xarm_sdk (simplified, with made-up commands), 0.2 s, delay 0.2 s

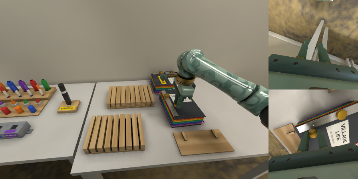R 517 -301 953, 0 0 -100, 97 -24 0, 24. L 294 149 662, 19 -22 -96, 8 97 -21, 28. Base. Head -12 37. Camera 171 -19 1337, 78 -17 -61, -21 -98 0
right.set_servo_cartesian([516.5, -301.4, 953.5, -179.9, 0.1, 76.3])
right.set_gripper_position(185)
left.set_servo_cartesian([293.6, 148.8, 661.8, -167.6, 12.0, 177.8])
left.set_gripper_position(220)
base.move(0.0, 0.0, 0.0)
head.move(-12.3, 37.2)

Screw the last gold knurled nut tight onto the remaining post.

right.set_servo_cartesian([519.5, -299.0, 951.2, -179.9, 0.1, 77.0])
right.set_gripper_position(147)
left.set_servo_cartesian([293.6, 148.9, 661.8, -167.6, 12.0, 177.8])
base.move(0.1, 0.1, 0.0)
